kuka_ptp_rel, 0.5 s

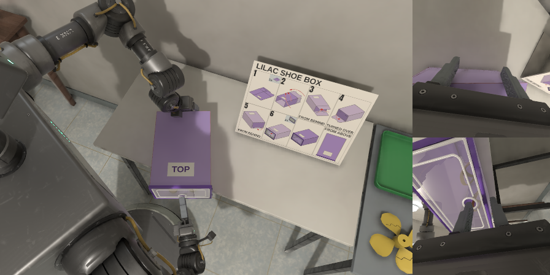R joints 1 36 -83 83 37 39 -62, 285 -92 767, 55 83 10, 6 7 -100, 33. L joints 85 13 -120 106 -68 -38 47, 518 145 862, 43 9 -90, 63 -74 23, 80. Torso joints 802. Base. Camera 162 -365 1798, 31 35 -88, 73 -69 -1

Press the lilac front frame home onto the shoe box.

R: PTP_REL {A1 1.76, A2 6.29, A3 -4.23, A4 13.84, A5 -0.84, A6 -10.84, A7 -4.18}
R: GRIP(80.1)
L: PTP_REL {A1 -0.29, A2 -0.01, A3 -0.12, A4 -0.29, A5 0.31, A6 -0.22, A7 -0.30}
SET_torso({t1 2.6})
